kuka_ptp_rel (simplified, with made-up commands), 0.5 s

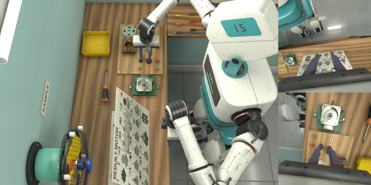R joints 63 80 -73 122 -99 84 -39, 356 -358 68, 0 0 -100, 99 -16 0, 33. L joints 109 48 -79 121 -66 104 -111, 339 177 283, 0 0 -100, 16 99 0, 51. Torso joints 370. Base. Camera 526 628 1578, -6 -46 -89, -99 14 -1

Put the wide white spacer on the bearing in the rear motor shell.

R: PTP_REL {A1 -4.82, A2 10.82, A3 -1.32, A4 -7.59, A5 2.86, A6 -8.80, A7 -16.87}
L: PTP_REL {A1 -0.02, A2 0.04, A3 -0.01, A4 -0.01, A5 -0.02, A6 0.00, A7 -0.05}
